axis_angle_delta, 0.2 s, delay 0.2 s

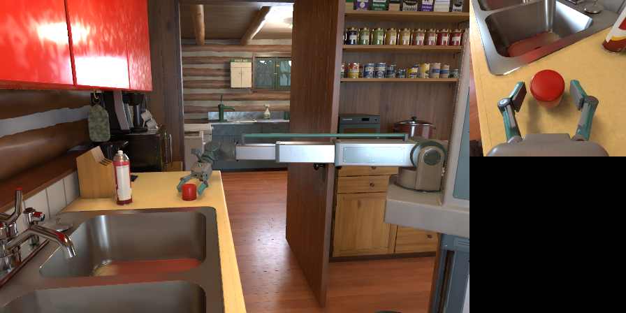R 806 451 946, -7 86 -50, 100 8 0, 78. Base. Camera 133 1309 1300, 47 -86 -20, -88 -48 0

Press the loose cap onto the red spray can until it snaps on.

position: 0.0 0.3 -0.2; rotation: -0.32 -0.60 -0.73 0.1; gripper: 4.4
base: 0.0 0.0 0.0
